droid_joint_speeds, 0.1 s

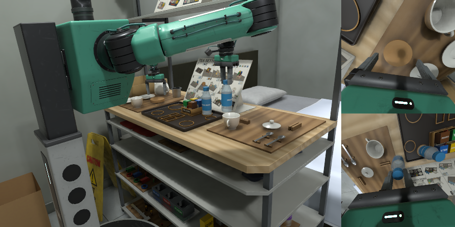R joints 103 42 -105 101 98 -82 64, 597 -206 197, 0 0 -100, 12 99 0, 29. L joints 74 58 -85 98 -99 83 -113, 589 362 71, 0 0 -100, -45 89 0, 110. Torso joints 689. Base. Camera -306 -942 427, 58 76 -30, 78 -63 -8

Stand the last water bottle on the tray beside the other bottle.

[-0.06, -0.29, 0.02, 0.20, -0.07, 0.08, -0.16, 1.00, 0.00, 0.00, 0.00, 0.00, 0.00, 0.00, 0.00, 0.00, 0.002, 0.000, 0.000, 0.00]
